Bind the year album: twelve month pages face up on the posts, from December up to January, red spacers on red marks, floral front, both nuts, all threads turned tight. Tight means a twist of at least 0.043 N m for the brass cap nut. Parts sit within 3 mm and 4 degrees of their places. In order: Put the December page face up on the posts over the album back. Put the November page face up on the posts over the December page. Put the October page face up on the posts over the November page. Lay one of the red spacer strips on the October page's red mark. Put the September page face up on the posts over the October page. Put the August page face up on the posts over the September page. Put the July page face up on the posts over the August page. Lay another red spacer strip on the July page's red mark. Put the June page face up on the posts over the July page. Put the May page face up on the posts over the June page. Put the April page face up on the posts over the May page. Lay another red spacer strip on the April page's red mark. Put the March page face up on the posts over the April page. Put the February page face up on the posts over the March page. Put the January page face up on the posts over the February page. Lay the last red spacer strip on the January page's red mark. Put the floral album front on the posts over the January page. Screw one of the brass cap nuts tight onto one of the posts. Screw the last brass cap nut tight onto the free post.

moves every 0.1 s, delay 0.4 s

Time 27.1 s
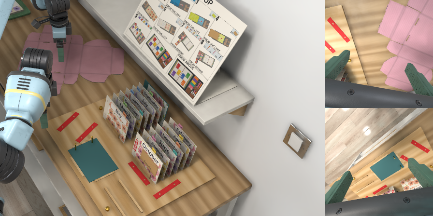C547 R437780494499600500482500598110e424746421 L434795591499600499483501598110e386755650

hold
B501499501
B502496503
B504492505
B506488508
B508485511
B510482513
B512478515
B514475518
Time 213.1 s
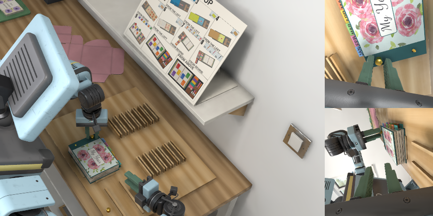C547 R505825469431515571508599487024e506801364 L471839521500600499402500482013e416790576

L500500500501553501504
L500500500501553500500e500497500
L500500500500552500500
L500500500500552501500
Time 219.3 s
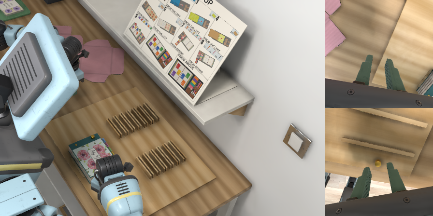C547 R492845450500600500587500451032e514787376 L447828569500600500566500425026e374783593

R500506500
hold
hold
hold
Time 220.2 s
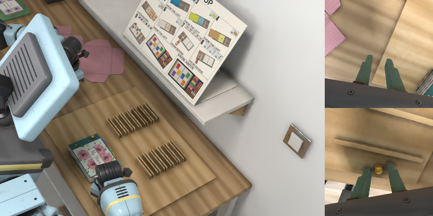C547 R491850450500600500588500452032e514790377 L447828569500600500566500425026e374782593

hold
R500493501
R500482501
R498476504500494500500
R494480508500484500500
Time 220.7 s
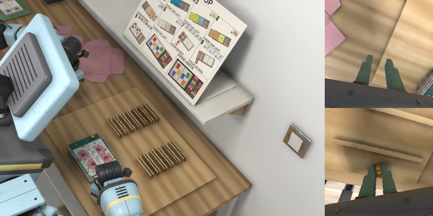C547 R491850450500600500588500452013e514790377 L447828569500600500566500425026e374782593

R490487516500473500500
R488492522499463500500
R486495525499457500500e508496535
R484496526500455500500e506495536
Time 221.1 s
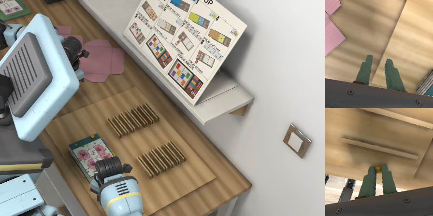C547 R491843451500600500591500458013e515786379 L447828569500600500566500425026e374782593

R484495526500454500500e505497535
R484495526500454500500e503498535
R484495527500454500500e501498536
R484496527500454500500e499498536
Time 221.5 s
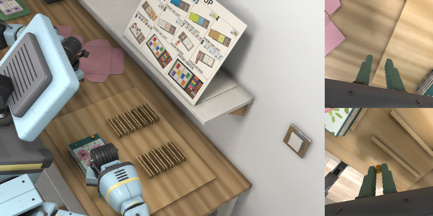C547 R486840460500600499599500513013e518785393 L447828569500600500566500425026e374782593

R485496526500454500500e497498535
R485495526500454500500e497498532
R484495526500454500500e495499533
R484495526500453500500e493498533
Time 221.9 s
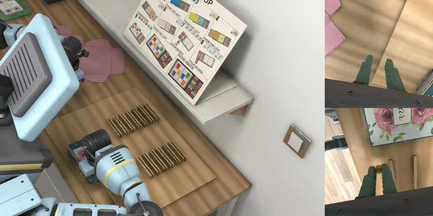C547 R479838472500600500568500573013e519784409 L447828569500600500566500425026e374782593

R484495526500454500500e493498530
R484496527501454500500e491497530
R484496527500454500500
R485495526500453500500
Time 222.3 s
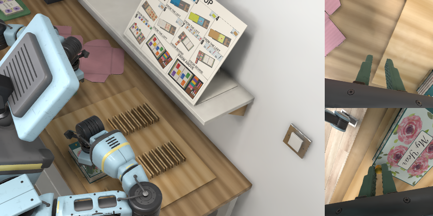C547 R473836484500600500506500600013e517783424 L447828569500600500566500425026e374782593

R485495526500453500500
R485496526500454500500
R485496525500456500500
R486496524501458500500
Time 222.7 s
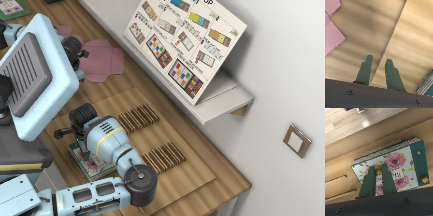C547 R466834495500600500441500581013e513782437 L447828569500600500566500425026e374782593

R488496519501465500500
R492497513500475500500
R496498508500486500500
R498500503500494500500
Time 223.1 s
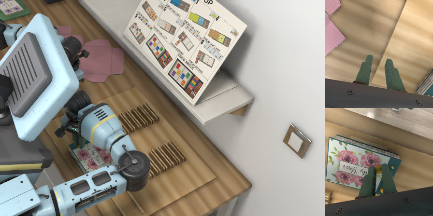C547 R460832507500600500404500526013e508782448 L447828569500600500566500425026e374782593

hold
R500500500
hold
R500503500500498500500
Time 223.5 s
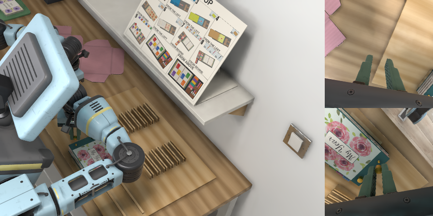C547 R458831512500600500400500494013e505782452 L447828569500600500566500425026e374782593

R500508500500493500500
R501512501500489500500
R501515501500486500500
R501515501500486499500
R500513501500488499500
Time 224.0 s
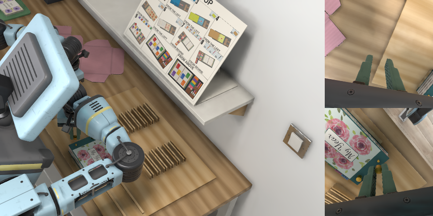C547 R457832512500600500400500491013e505783452 L447828569500600500566500425026e374782593

R500510500500492500500
R500507500
R500504500501512500507
R500502500500535500500
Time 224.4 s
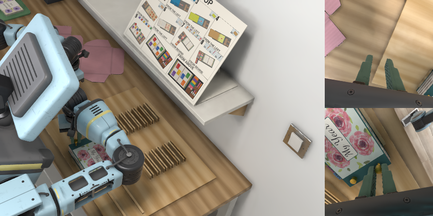C547 R458838512500600500404500472013e505786453 L447828569500600500566500425026e374782593

R501501500500550500500e501498499
R501501500500556500500
R500501500500557500500
R500501500500556501500
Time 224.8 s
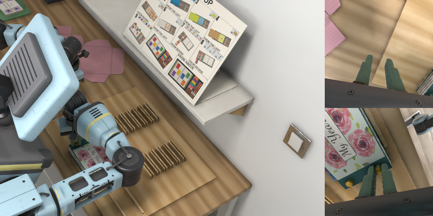C547 R458840512500600500402500481013e505788452 L447828569500600500566500425026e374782593

R500501500500556501500
R500501500500557500500
R500501500500557500500
R500501500501556500500
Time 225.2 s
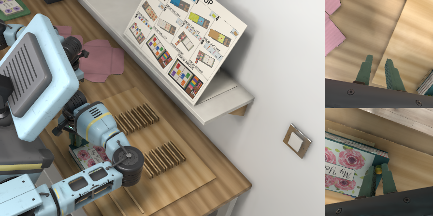C547 R458840512500600500418500558013e505788452 L447828569500600500566500425026e374782593

R500501500501556500500
R500501500500557501500e500500500
R500501500500557501500
R500501500500556500500
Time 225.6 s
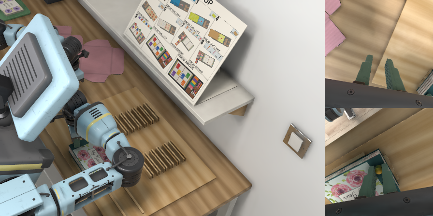C547 R458840512500600500488500599013e505789452 L447828569500600500566500425026e374782593

R500501500500556500500
R500501500500557500500
R500501500501557500500
R500501500501556500500
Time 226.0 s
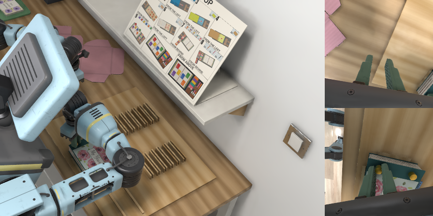C547 R458840512500600500565500576013e505789452 L447828569500600500566500425026e374782593

R500501500500556500500
R500501500500557501500
R500501501500557501500
R500501501500556500500
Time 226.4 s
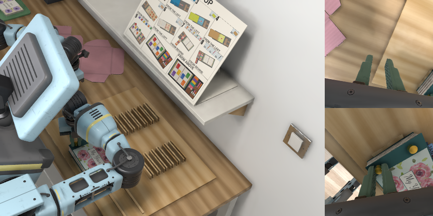C547 R458840512500600500600500503013e505790452 L447828569500600500566500425026e374782593

R500501501500556500500
R500501501500556500500e500501500
R500502501500557500500
R500502501500557500500
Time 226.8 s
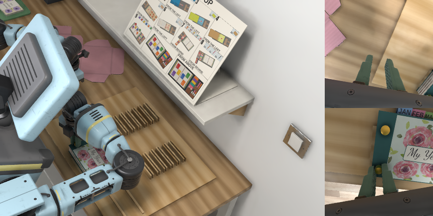C547 R458840512500600500569500428013e505792452 L447828569500600500566500425026e374782593

R500501500500544501500
R500501500500522501500
R500501500500506500500
hold
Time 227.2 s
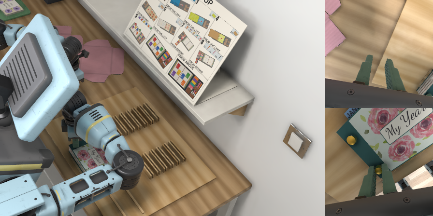C547 R458841512500600500493500400013e505793453 L447828569500600500566500425026e374782593

hold
R500501500500477500510
R500501500500454500508
R500501500500445500500
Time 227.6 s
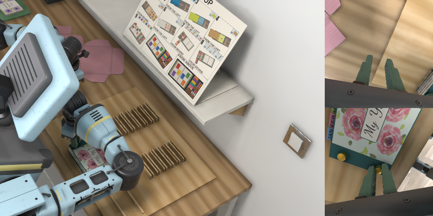C547 R458841512500600500464500407013e505793453 L447828569500600500566500425026e374782593

R500500500500445500500
R500500500500445500500
R501500500500445500500
R501500500500445499500
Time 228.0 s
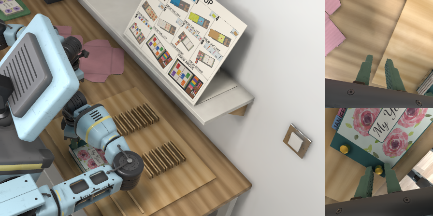C547 R458841512500600500506500400021e505793453 L447828569500600500566500425026e374782593

R500500500500445499500
R500499500500445500500e501494499
R500499500500445500500
R500500500500445500500
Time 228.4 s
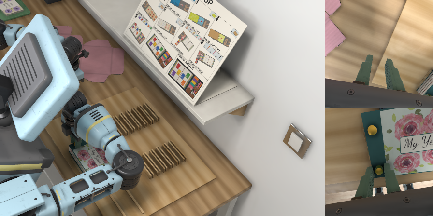C547 R458841512500600500577500436021e505792452 L447828569500600500566500425026e374782593

R500501500500445500500
R500500500500445500500
R500500500500445500500
R500500500500445500500
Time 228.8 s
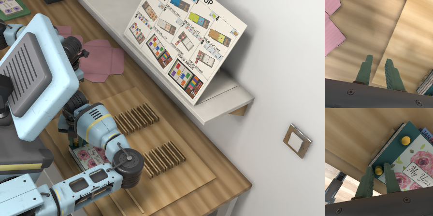C547 R458841512500600500599500513021e505790452 L447828569500600500566500425026e374782593

R501500500500445500500
R501499500500445500500
R500499500500445499500
R500500501500445499500
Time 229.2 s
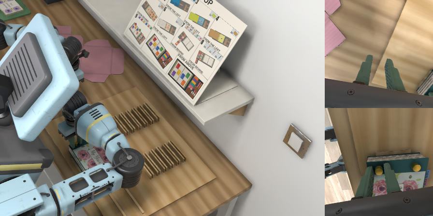C547 R458841512500600500558500581021e505789452 L447828569500600500566500425026e374782593

R499500501500445500500
R500500500500445500500
R500500500500445500500
R500500500500445500500
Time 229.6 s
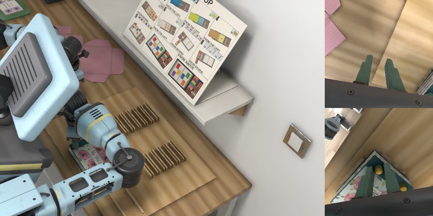C547 R458841512500600500480500598021e505788452 L447828569500600500566500425026e374782593

R499500500500445500500
R500500500500445499500
R500500500500448499490
R500500500500463500500
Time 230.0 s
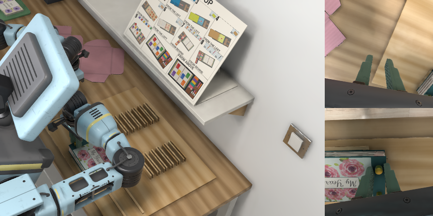C547 R458841512500600500415500553021e505788452 L447828569500600500566500425026e374782593

R500500499500484500500
R500500499500515500500e501496499
R500500500499541500497
R500500500499554500497
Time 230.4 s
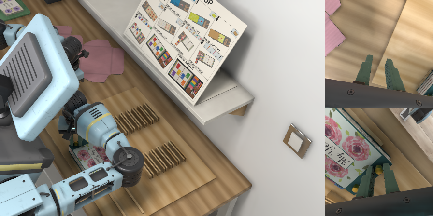C547 R458841512500600500402500479014e505788452 L447828569500600500566500425026e374782593

R500500500500556500497
R500500500501556500500
R500500500500556500500
R500500500500556501500
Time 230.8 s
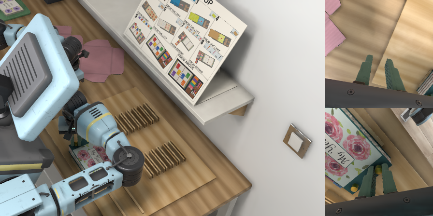C547 R458841512500600500401500510014e505787453 L447828569500600500566500425026e374782593

R499500500500556501500
R499500500501556500500
R499500500500556500500
R500500500500556501500
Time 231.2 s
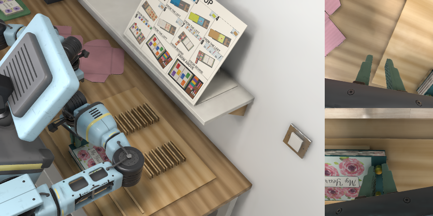C547 R458841512500600500441501581014e505788452 L447828569500600500566500425026e374782593

R500500501501556500500e500499500
R500500501501556500500
R500500501500556500500 L500500500
R500500501500556501500
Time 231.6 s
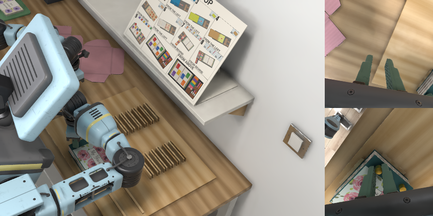C547 R458841512500600499520500598014e505789452 L447828569500600500566500425026e374782593

R500500501501556500500
R500500501501556500500
R500500501500556500500
R500501501500556500500
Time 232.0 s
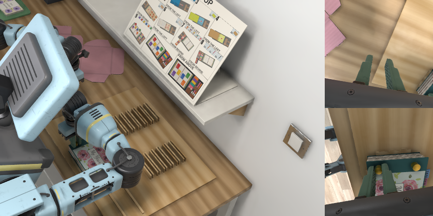C547 R458841512500600499586500551014e505790452 L447828568500600500566500425026e374782593

R500501501500556500500e500500500
R501501501501556500500
R501501501501556500500
R501501501500556500500
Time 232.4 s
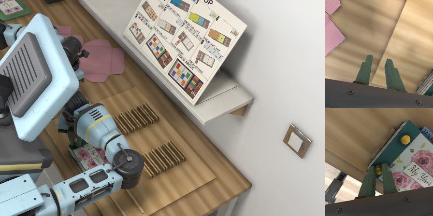C547 R458841512500600500596500471014e505791452 L447828569500600500566500425026e374782593

R501501501500556500500
R501501501500556500500
R501501500500552500500
R501501500500533500500
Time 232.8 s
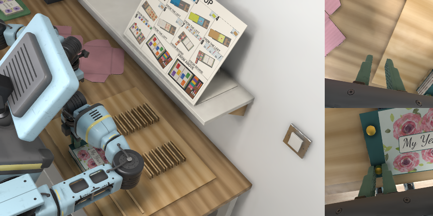C547 R458841512500600500543500410014e505792452 L447828568500600500566500425026e374782593

R501501500500512500500
hold
hold
R501501500500477500508
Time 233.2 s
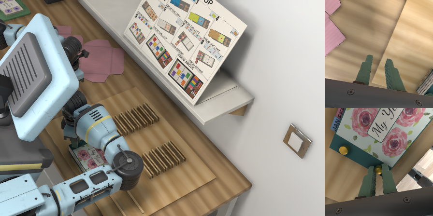C547 R458841512500600500468500405014e505793453 L447828569500600500566500425026e374782593

R501500500500455500500
R500500500500445500500
R499500500500445500500
R499500500501445500500e501493500
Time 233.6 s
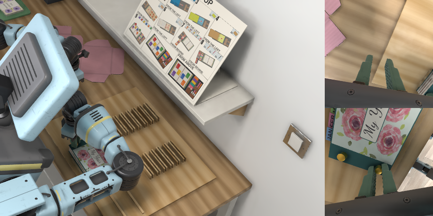C547 R458841512500600500467500405014e505793452 L447828569500600500566500425026e374782593

R500500500501445500500
R501499500500445499500
R500499500500445499500
R500500500500445500500
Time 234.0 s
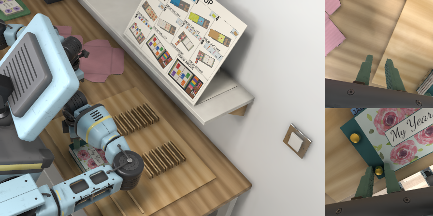C547 R458841512500600500545500411022e505792452 L447828569500600500566500425026e374782593

R500500500500445500500
R500500500500445500500
R500500500500445500500
R500500500500445500500
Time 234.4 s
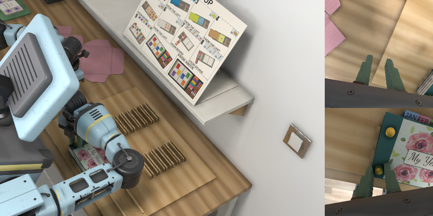C547 R458841512500600500596500472022e505790452 L447828569500600500566500425026e374782593

R500500500500445499500
R500500500500445499500
R500500500500445500500
R500500500500445500500
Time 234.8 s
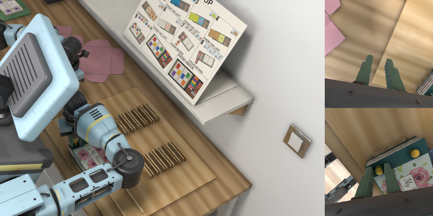C547 R458841512500600500586500551022e505790452 L447828569500600500566500425026e374782593

R500500500500445500500
R500500500500445500500
R500500500500445499500
R500500500500445499500
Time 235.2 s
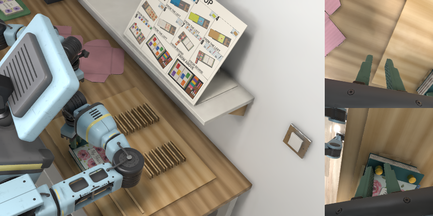C547 R458841512500600500522500598022e505789452 L447828569500600500566500425026e374782593

R500500500500445500500e500495500
R500500500500445500500
R500499500500445500500
R500500500499445499500
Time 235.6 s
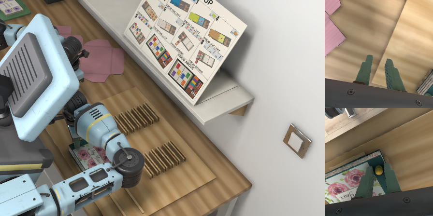C547 R458841512500600500444500583022e505788452 L447828569500600500566500425026e374782593

R500500500500448499489
R500500500500463500500
R500500500500484500500
R500500500500515500500
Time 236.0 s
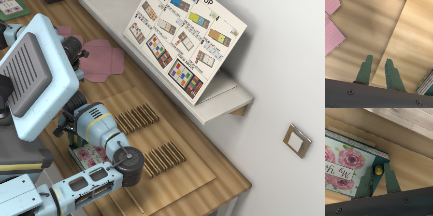C547 R458841512500600500401500515022e505787452 L447828569500600500566500425026e374782593

R500500500500541500500
R500500500500554500500
R500500500500556500500
R500500500500556501500
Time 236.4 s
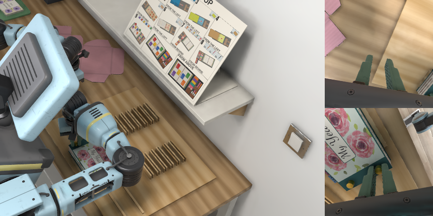C547 R458841512500600500403500475014e505787452 L447828569500600500566500425026e374782593

R500500500500556501500e500499500
R500500500500556500500
R500500500500556500500
R500500500500556500500
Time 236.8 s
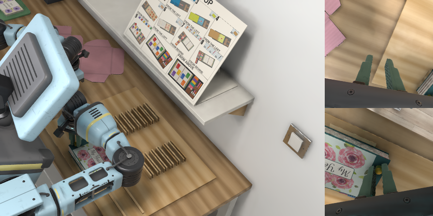C547 R458841512500600500413500550013e505788452 L447828569500600500566500425026e374782593

R500500500500556500500
R500500500501556500500
R500500501501556500500
R500500501500556501500
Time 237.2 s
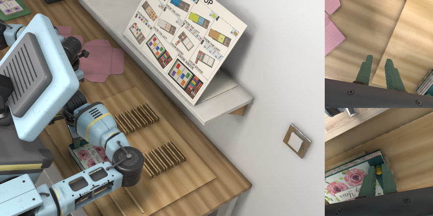C547 R458841512500600500479500598013e505788452 L447828569500600500566500425026e374782593

R500500501500556501500
R500500501500556500500
R500500501500556500500e500499500
R500500501501556500500
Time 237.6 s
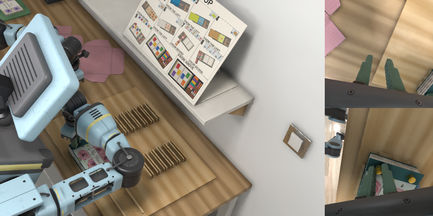C547 R458841512500600500558500581013e505790452 L447828568500600500566500425026e374782593

R500500501501556500500
R500500501500556500500
R500500501500556500500
R500500501500556500500
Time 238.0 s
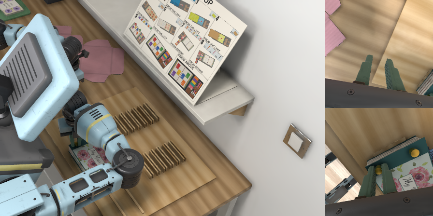C547 R458841512500600500599500512013e505790452 L447828568500600500566500425026e374782593

R500500501500556500500
R500500501500556500500
R500500500501556500500
R500500500501556500500e501501499
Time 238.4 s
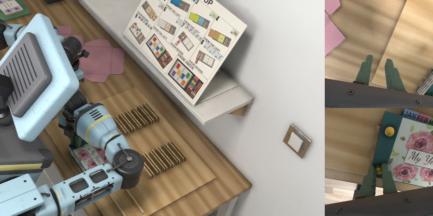C547 R458841512500600500576500434013e505791452 L447828569500600500566500425026e374782593

R500501500500552500500
R500500500500533500500
R500500500500512500500
hold
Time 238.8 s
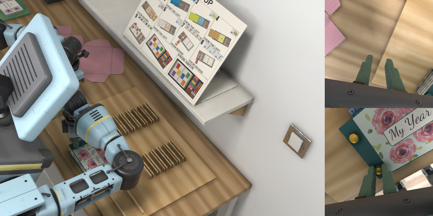C547 R458841512500600500502500400013e505793452 L447828569500600500566500425026e374782593

hold
R500500500500477500508
R500500500500454500500
R500500500500445500500
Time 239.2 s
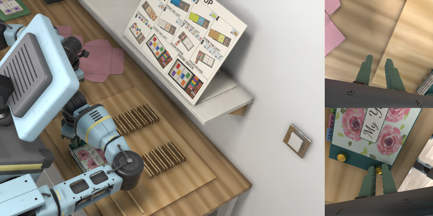C547 R458841512500600500463500407013e505793453 L447828569500600500566500425026e374782593

R500500500500445500500
R501500500500445500500
R501500500500445499500
R500500500500445499500
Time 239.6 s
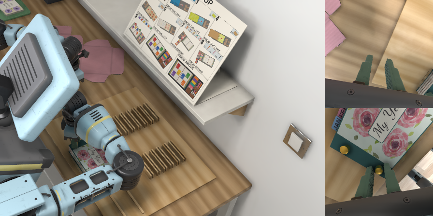C547 R458841512500600500506500400021e505792452 L447828569500600500566500425026e374782593

R499500500500445500500
R500500500500445500500
R500500500500445500500
R500500500500445500500e500494500
